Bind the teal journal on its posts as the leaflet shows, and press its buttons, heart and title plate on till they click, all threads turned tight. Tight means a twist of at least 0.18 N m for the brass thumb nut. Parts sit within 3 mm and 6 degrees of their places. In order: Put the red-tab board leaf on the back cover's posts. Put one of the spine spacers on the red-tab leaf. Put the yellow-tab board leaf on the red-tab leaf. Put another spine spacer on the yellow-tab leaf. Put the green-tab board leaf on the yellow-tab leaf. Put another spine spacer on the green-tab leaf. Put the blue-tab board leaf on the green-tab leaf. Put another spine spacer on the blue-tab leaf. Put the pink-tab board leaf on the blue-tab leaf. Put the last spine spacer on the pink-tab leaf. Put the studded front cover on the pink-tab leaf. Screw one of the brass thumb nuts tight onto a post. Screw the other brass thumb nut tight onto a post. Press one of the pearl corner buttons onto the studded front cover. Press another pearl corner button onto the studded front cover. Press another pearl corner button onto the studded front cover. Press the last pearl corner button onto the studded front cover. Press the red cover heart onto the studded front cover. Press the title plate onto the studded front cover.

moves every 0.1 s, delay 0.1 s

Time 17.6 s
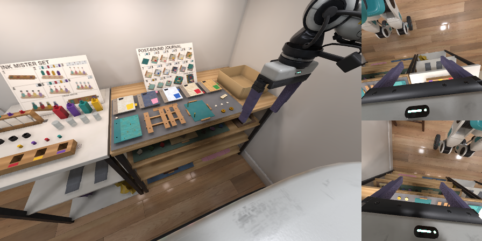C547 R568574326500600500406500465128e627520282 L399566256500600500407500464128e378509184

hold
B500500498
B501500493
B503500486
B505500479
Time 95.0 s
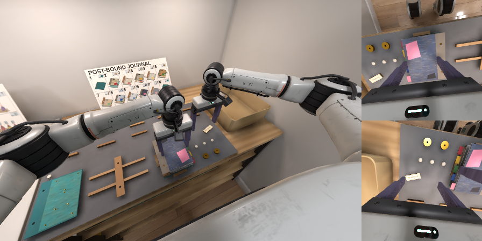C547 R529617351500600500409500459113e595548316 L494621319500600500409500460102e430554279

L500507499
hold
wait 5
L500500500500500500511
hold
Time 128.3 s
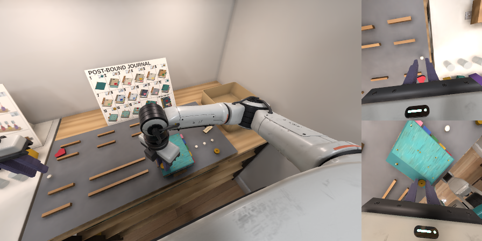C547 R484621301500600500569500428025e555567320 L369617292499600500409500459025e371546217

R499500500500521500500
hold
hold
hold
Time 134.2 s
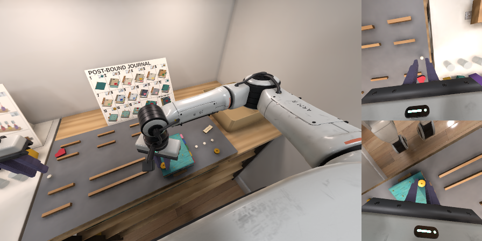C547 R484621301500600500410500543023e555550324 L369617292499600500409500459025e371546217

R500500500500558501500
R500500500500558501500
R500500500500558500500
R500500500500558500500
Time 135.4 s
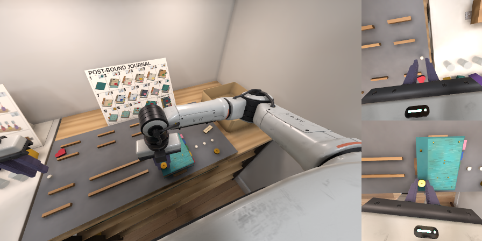C547 R484622301500600500600500502023e556563321 L369617292499600500409500459025e371546217

R500500500500558500500
R500500500500553500500
R500500500500544500500
R500500500500530500500
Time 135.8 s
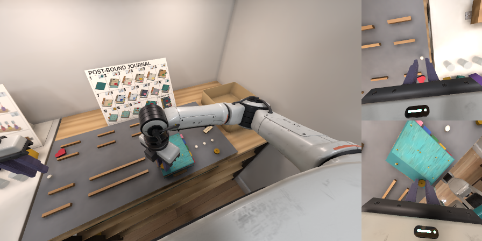C547 R484622301500600500569500428023e555568319 L369617292499600500409500459025e371546217

R500500500500513500500
hold
hold
R500500500500500500510
hold
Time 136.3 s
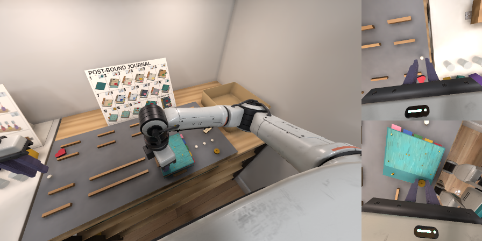C547 R484622301500600500554500416023e555569319 L369617292499600500409500459025e371546217

hold
hold
R500500500500497500500
R500500500500484500500
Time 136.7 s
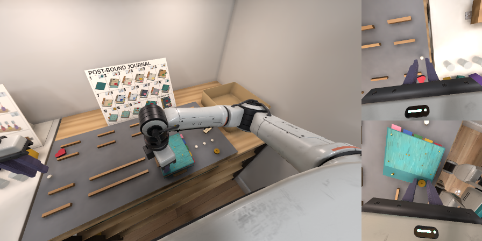C547 R484622301500600500555500416033e555568319 L369617292499600500409500459025e371546217

R500500500500470500500
R500500500500456500500
R500500500500446500500
R500500500500443500500
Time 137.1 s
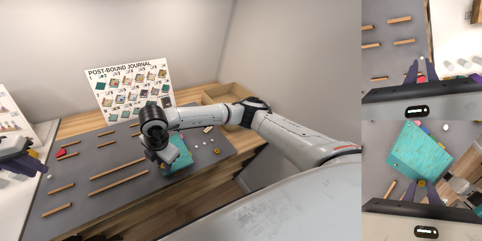C547 R484622301500600500590500456033e556564320 L369617292499600500409500459025e371546217

R500500500500443500500
R500500500500442500500
R500499500500442500500
R500500500500442500500
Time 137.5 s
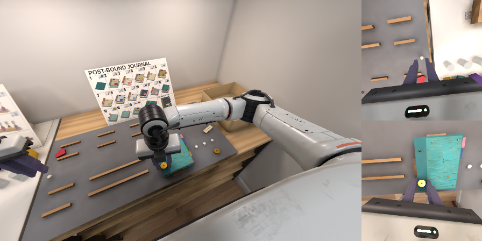C547 R484622301500600500591500542033e556560322 L369617292499600500409500459025e371546217

R500500500500442500500
R500500500500442500500
R500500500500442500500
R500500500500443500500
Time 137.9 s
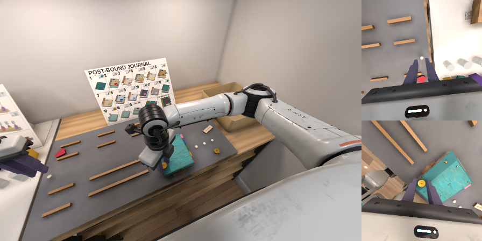C547 R484622301500600500524500597033e556555323 L369617292499600500409500459025e371546217

R500500500500443500500
R500500500500442500500
R500500500500442500500
R500500500500442500500
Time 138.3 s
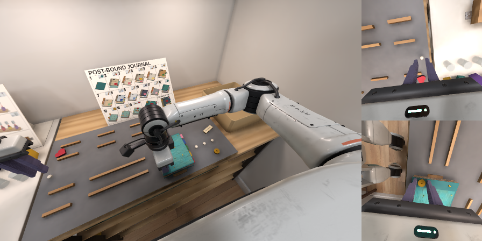C547 R484622301500600500440500580033e555552324 L369617292499600500409500459025e371546217

R499499500500442500500
R500500500500442499500
R500500500500442500500
R500500500500443500500
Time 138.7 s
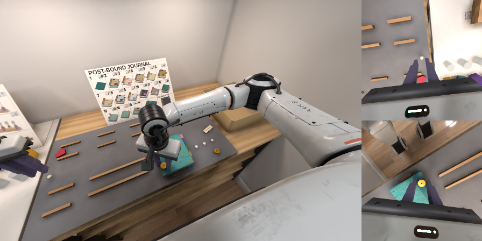C547 R484622301500600500400500504033e555549324 L369617292499600500409500459025e371546217

R501500500501443500500
R500500500501442500500
R500500500500442500500
R500500500500442499500
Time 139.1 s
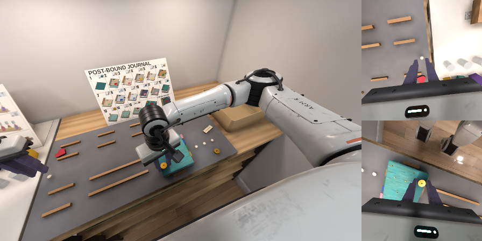C547 R484622301500600500434500425033e555546325 L369617292499600500409500459025e371546217

R500500500500444499500
R499500500500452500500
R500500500500462500500
R501500500500479500500
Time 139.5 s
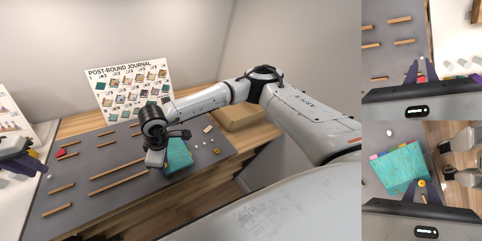C547 R484622301500600500506500400033e554544325 L369617292499600500409500459025e371546217

R500500500500493500500
hold
hold
R500500500500501500483
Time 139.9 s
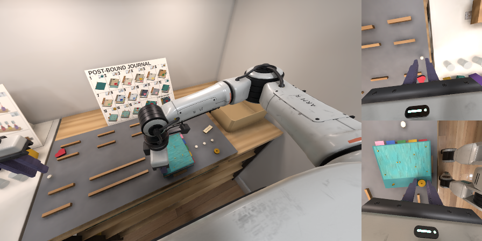C547 R484622301500600500519500402033e554544325 L369617292499600500409500459025e371546217

hold
hold
hold
hold
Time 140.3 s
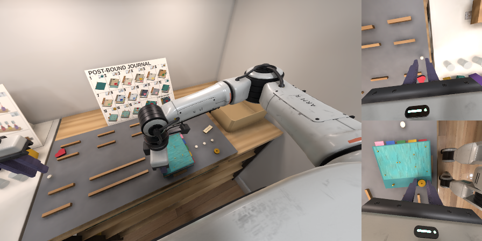C547 R484622301500600500518500402025e554544325 L369617292499600500409500459025e371546217

hold
R500500500500502500500
R500499500500515500500
R500499500500531500500
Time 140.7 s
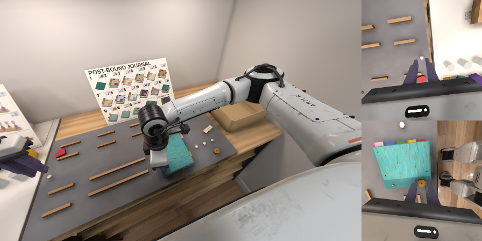C547 R484622301500600500508500400025e554544325 L369617292499600500409500459025e371546217

R500499500500544500500
R500499500500553500500
R500499500500557500500e501502500
R500499500500558500500
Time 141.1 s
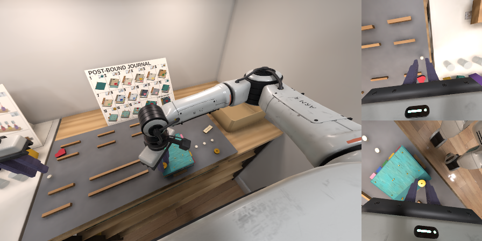C547 R484622301500600500437500423025e554546325 L369617292499600500409500459025e371546217

R500499500500558500500
R500499500500558500500
R500500499500558500500
R500499499500558501500
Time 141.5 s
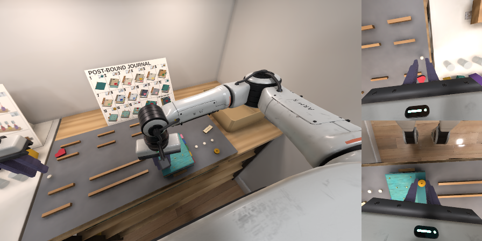C547 R484622301500600500400500501025e555549324 L369617292499600500409500459025e371546217

R500499499500558501500
R500500500500558500500
R500500500500558500500
R500500500500558501500
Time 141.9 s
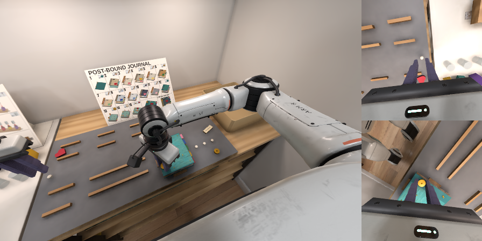C547 R484622301501600500438500578025e555552324 L369617292499600500409500459025e371546217

R500500500500558501500
R500500500500558501500
R500500500500558501500e501505499
R500500500500557500500
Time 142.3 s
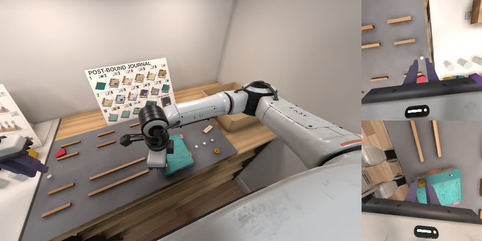C547 R484622300500600500522500598025e556555323 L369617292499600500409500459025e371546217

R500500500500557500500
R500500500500558500500
R500500500500558500500
R500500501500558501500
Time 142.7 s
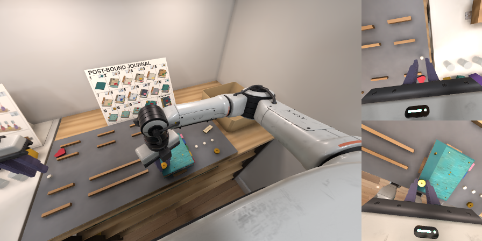C547 R484621300500600500589499545025e555559322 L369617292499600500409500459025e371546217

R500500501500558501500
R500500500499558501500
R500500500499558500500
R500500500500557500500
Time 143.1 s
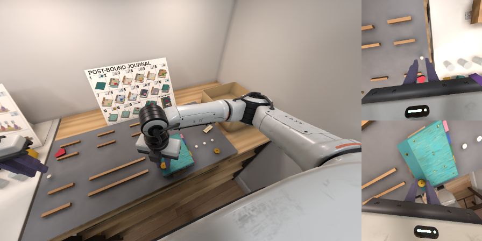C547 R484622300500600500591500459025e556564320 L369617292499600500409500459025e371546217

R500500500500549500500
R500500500500537500500
R500500500500521500500
hold
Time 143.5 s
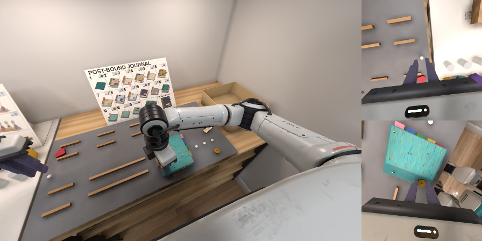C547 R484622300500600500555500417025e555568319 L369617292499600500409500459025e371546217

R500500500500501500500
hold
R500500500500500500510
R500500500500500500508
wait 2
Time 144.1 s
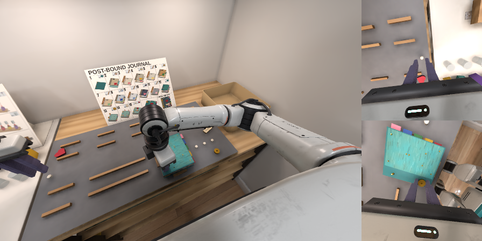C547 R484622300500600500554500416028e555568319 L369617292499600500409500459025e371546217

hold
hold
R500500500500497500500
R500500500500485500500
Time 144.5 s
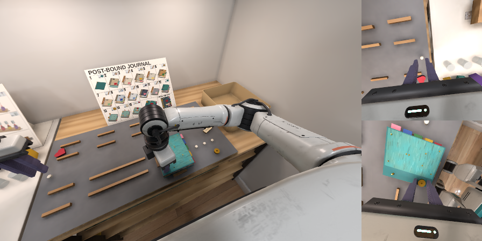C547 R484622300500600500556500417033e555568319 L369617292499600500409500459025e371546217

R500500500500470500500
R500500500500456500500
R500499500500446500500
R500500500500443500500
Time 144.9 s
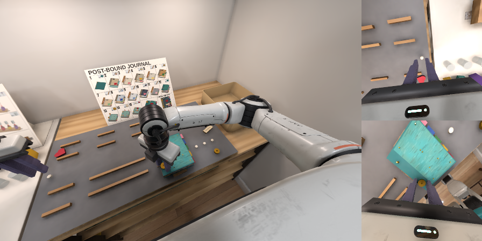C547 R484621300500600500594500466033e556564321 L369617292499600500409500459025e371546217

R500500500500442500500
R500500500500442500500
R500500500501442500500
R500500500500442500500
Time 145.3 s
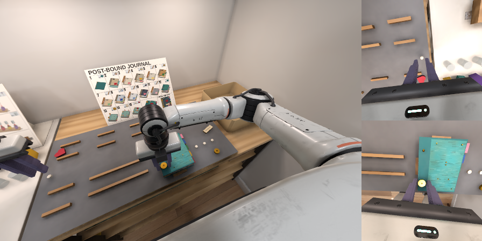C547 R484622300500600501586500552033e555559322 L369617292499600500409500459025e371546217

R500500500500443500500
R500500501500443500500
R501500500500442500500
R500499500500442500500
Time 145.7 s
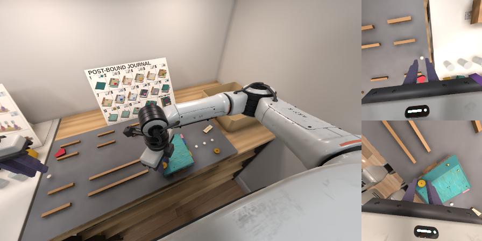C547 R484622301500600500514500599033e556555323 L369617292499600500409500459025e371546217

R500500500500442500500
R499500500500442500500
R500500500500442500500
R500500500500442500500
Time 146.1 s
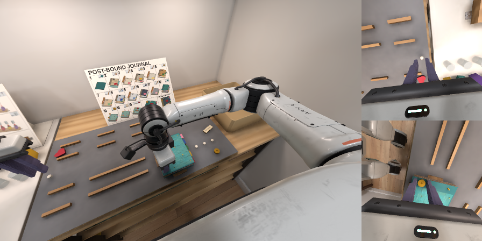C547 R484622301500600500432500573033e555552324 L369617292499600500409500459025e371546217

R500500500500442500500
R500500500500442500500
R500500499500443500500
R500500500501443500500
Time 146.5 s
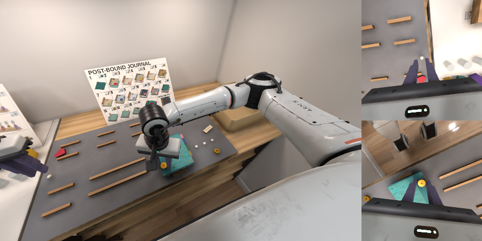C547 R484621301500600500400500493033e555549324 L369617292499600500409500459025e371546217

R500500500501442499500
R500499500500442499500
R500500500500442500500
R500500500500442500500e500491501
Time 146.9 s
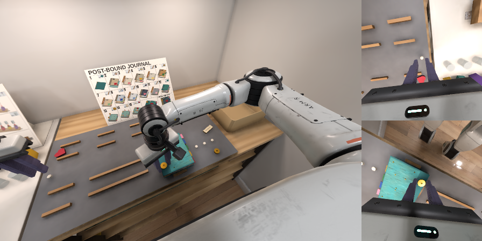C547 R484621300500600500442500418033e555546325 L369617292499600500409500459025e371546217

R500500500500444500500
R500500500500452500500
R501500500501462500500
R500500500501479500500
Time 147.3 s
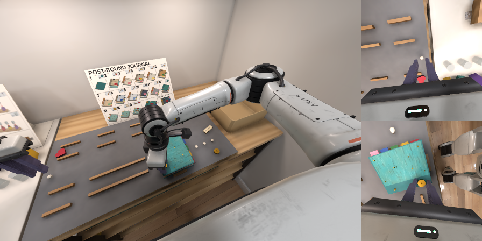C547 R484622300500600500512500401033e554543325 L369617292499600500409500459025e371546217

R500500500500493500500
hold
hold
R500500500500501500483
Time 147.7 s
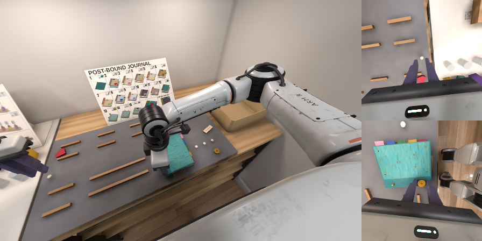C547 R484622300500600500519500402033e554543325 L369617292499600500409500459025e371546217

hold
hold
hold
hold
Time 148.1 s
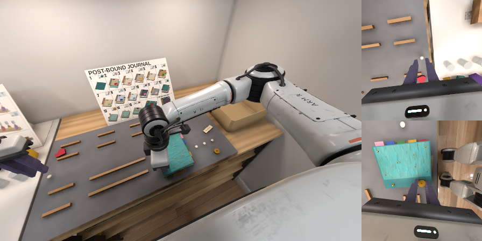C547 R484622301500600500518500402023e554543325 L369617292499600500409500459025e371546217

hold
R500500500500502500492
R500500500500514500500
R499500500500529500500
R499500500500541500500
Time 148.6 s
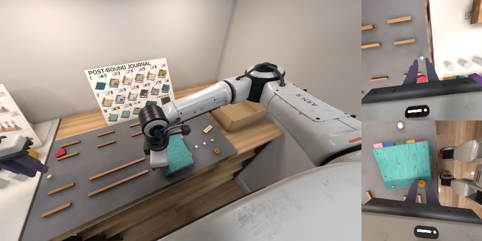C547 R484622301500600500503500400023e554544325 L369617292499600500409500459025e371546217

R500500500500549500500
R500500500500552500500
R500500500499553500500
R500500500499554501500
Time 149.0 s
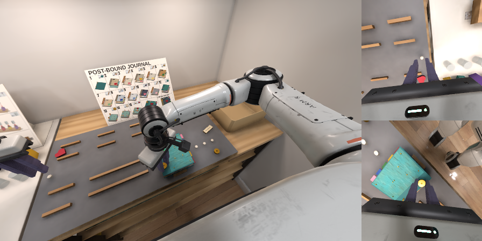C547 R484622300500600500434501425023e554546325 L369617292499600500409500459025e371546217

R500500500500553501500
R500500500500553500500e501503500
R500500500499554500500
R500500500500554501500
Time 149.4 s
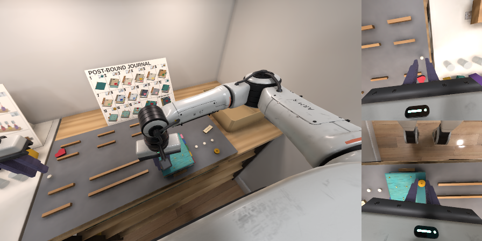C547 R484622300500600500401500486023e555548325 L369617292499600500409500459025e371546217

R500500500500553501500
R500500500500553500500
R500500500500554500500
R500500500500554501500
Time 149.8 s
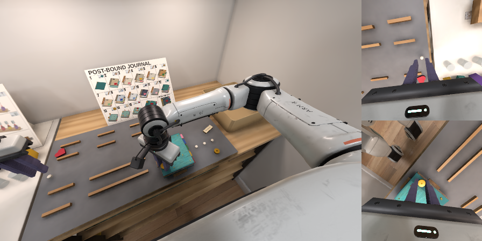C547 R484622301500600501429500570023e555551324 L369617292499600500409500459025e371546217

R500500500500553501500
R500500500499553501500
R500500500499554500500
R500500500500554500500
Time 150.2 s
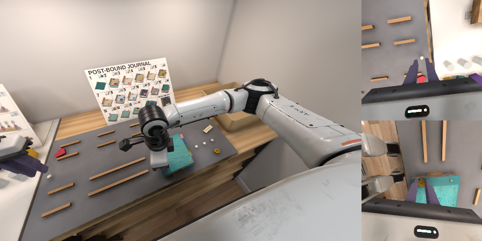C547 R484622301500600500502500600023e555555323 L369617292499600500409500459025e371546217

R500500500500554500500
R500500500500554500500e501505499
R500500500500553500500
R500500500500546500500
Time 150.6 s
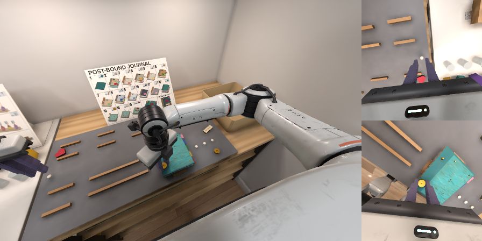C547 R484622301500600500574499567023e555558322 L369617292499600500409500459025e371546217

R500500500500538501500
R500500500500538501500
R501499499499542500500
R501499500499544500500
